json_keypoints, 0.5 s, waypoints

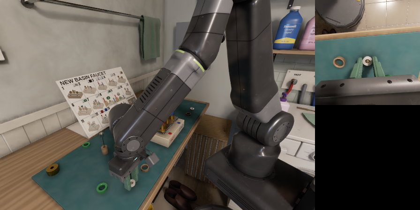R 219 418 27, 0 0 -100, -44 90 0, 24. Base. Camera -89 521 441, 76 -50 -42, -55 -83 0
{"arm": {"points": [218.5, 417.9, 146.9, 228.7, 398.5, 26.9, 209.1, 438.2, 27.0]}, "base": [0.0, 0.0, 0.000]}

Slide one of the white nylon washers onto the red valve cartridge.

{"arm": {"points": [220.6, 416.8, 166.4, 228.4, 400.0, 46.3, 211.8, 434.4, 46.5]}, "base": [0.2, -0.2, 0.000]}
